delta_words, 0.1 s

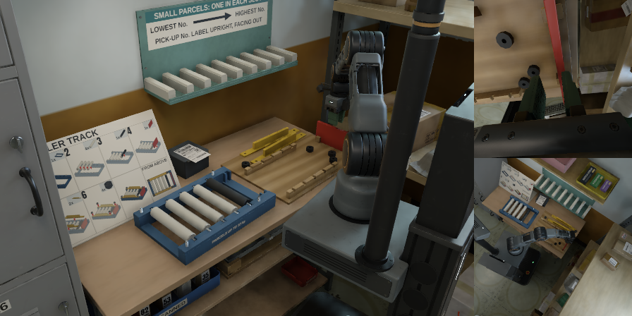R 380 718 1500, 0 100 0, 72 0 69, 26. Base. Camera 852, 0 51 86, 100 -1 0

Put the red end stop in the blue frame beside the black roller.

R right 3 down 8 away 3 tipaway 0 B500500500
